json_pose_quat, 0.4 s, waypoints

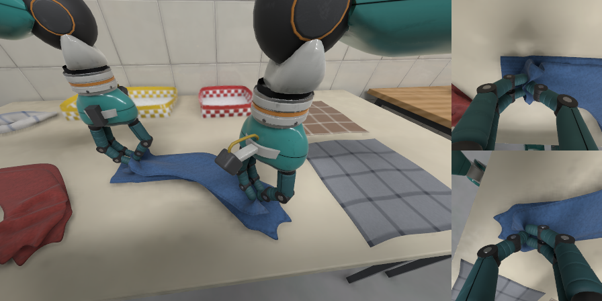R 350 -59 823, 0 0 -100, 75 66 0, 0, tips 0 -6 144, 12 6 146, -12 6 145. L 447 207 821, 0 0 -100, 11 -99 0, 0, tips 0 6 143, 12 -7 145, -12 -7 145. Base. Head 0 40. Camera 193 0 1049, 77 0 -64, 0 -100 0
{"right": {"position": [0.350, -0.059, 0.823], "rotation": [0.000, -0.410, -0.912, 0.002], "gripper": 0.000, "thumb": [0.000, -0.006, 0.144], "index": [0.012, 0.006, 0.146], "middle": [-0.012, 0.006, 0.145]}, "left": {"position": [0.447, 0.207, 0.821], "rotation": [0.000, 0.998, 0.056, 0.002], "gripper": 0.000, "thumb": [0.000, 0.006, 0.143], "index": [0.012, -0.007, 0.145], "middle": [-0.012, -0.007, 0.145]}, "base": [0.000, 0.000, 0.000], "head": [-0.002, 0.697]}

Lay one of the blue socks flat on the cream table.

{"right": {"position": [0.354, -0.055, 0.813], "rotation": [-0.002, -0.414, -0.910, 0.002], "thumb": [0.000, 0.003, 0.140], "index": [0.012, -0.002, 0.142], "middle": [-0.012, -0.001, 0.143]}, "left": {"position": [0.447, 0.199, 0.809], "gripper": 0.001, "thumb": [0.000, 0.000, 0.139], "index": [0.012, -0.002, 0.142], "middle": [-0.012, -0.002, 0.143]}, "base": [0.000, 0.001, 0.000], "head": [-0.003, 0.697]}
